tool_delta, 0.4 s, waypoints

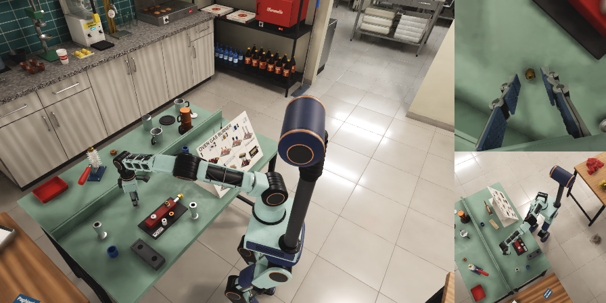R -445 1159 924, -1 100 0, 27 1 -96, 40. Base. Camera 1199, 1 66 75, 100 -1 0

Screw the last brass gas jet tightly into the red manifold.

R500501518500500500500 B500500500
